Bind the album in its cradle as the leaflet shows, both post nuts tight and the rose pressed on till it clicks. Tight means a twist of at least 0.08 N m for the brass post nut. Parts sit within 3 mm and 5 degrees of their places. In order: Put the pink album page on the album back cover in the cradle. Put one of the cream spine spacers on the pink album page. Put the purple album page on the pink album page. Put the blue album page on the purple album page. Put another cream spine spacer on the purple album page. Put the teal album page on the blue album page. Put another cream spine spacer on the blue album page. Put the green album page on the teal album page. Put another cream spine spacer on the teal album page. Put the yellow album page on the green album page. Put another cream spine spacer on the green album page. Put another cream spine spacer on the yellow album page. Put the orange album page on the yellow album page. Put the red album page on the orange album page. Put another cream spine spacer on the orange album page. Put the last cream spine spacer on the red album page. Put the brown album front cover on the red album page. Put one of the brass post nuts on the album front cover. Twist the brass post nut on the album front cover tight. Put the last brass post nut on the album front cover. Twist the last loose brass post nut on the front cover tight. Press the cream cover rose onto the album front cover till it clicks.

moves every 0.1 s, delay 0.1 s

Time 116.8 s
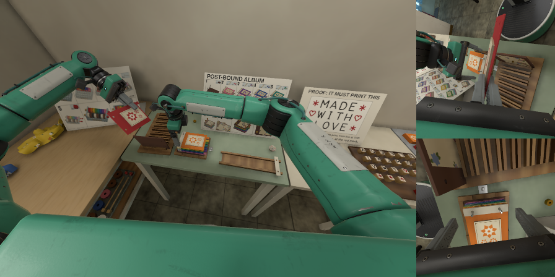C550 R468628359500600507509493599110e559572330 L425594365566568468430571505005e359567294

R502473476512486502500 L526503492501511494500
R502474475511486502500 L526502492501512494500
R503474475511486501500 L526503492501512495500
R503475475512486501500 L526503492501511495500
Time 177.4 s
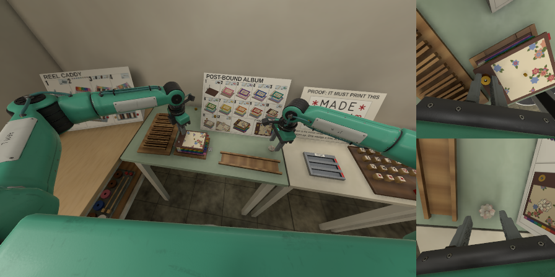C550 R582640354500600500491500600052e647572287 L468631368500600500565500424017e387565322

hold
hold
L499499498500499500515
L499499498500499500511
hold
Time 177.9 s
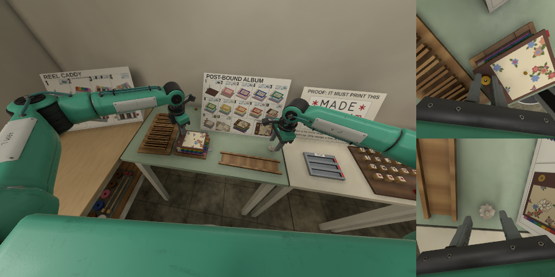C550 R582640353500600500491500600052e647572287 L468631368500600500563500423017e387565322

hold
L500500500500495500500
L500500500500476500500
L500499499500457500500e502502501
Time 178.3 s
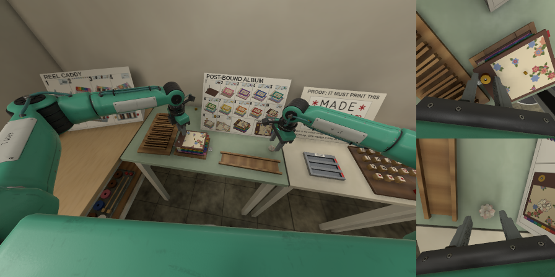C550 R582640354500600500491500600052e647572287 L468632368500600500566500425028e387565322

L499499499500449500500
L500498499500447500500
L500499499500447500500e502502501
L500499499500447500500
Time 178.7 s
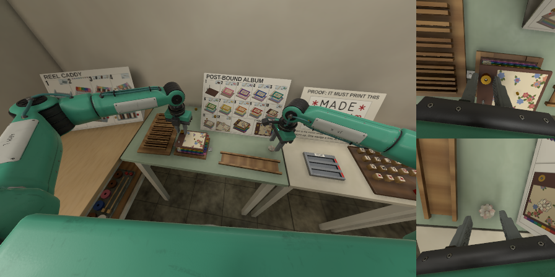C550 R582640354500600500491500600052e647572287 L468632368500600500599500487028e387567322

L499499499500447500500
L499500499500448499500e500502500
L499500499500448499500
L500499499500447500500
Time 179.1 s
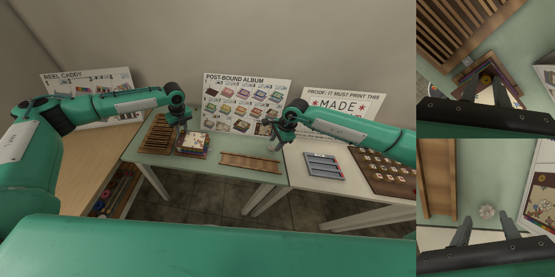C550 R582640354500600500491500600052e647572287 L468632368500600500584500555028e387567322

L500499499500447500500
L500499499500448500500
L499499499499447500500e502502501
L500499499500447500500
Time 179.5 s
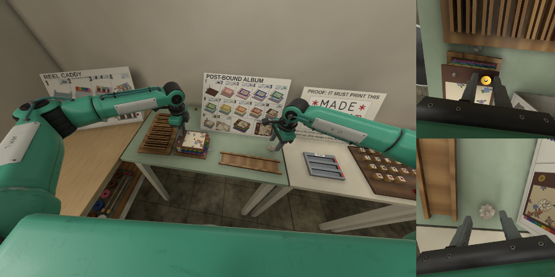C550 R582640354500600500491500600052e647572287 L468631368500600500509500600028e387569322

L500499499500448500500
L500499499500448499500
L499499499500447499500e501503500
L499499499500447500500
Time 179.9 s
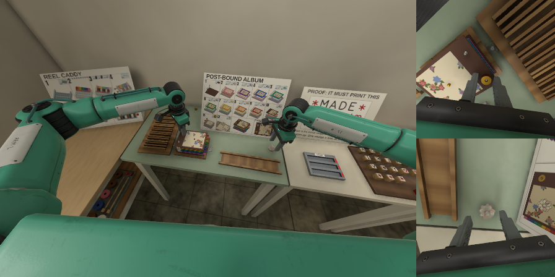C550 R582640354500600500491500600052e647572287 L468631368500600500434500575028e387571322

L499499499500448500500
L500500499500448500500
L500500499500447499500e501504500
L499499499500452499500
